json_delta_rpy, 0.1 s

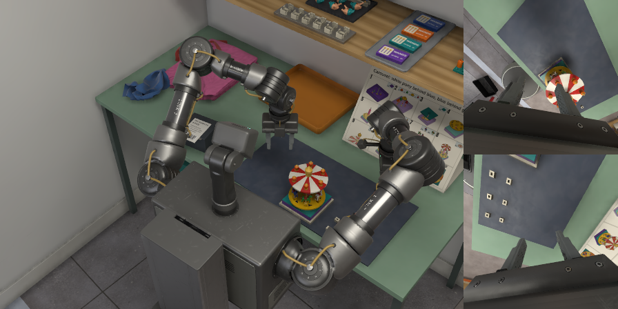R 594 -198 158, 0 0 -100, 86 50 0, 60. L 472 121 230, 0 -1 -100, 55 -84 0, 60. Base. Camera -653 -635 1566, 53 46 -71, 61 -79 -5

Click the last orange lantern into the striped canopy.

{"left": {"position": {"x": 1.1, "y": 4.5, "z": 0.0}}}
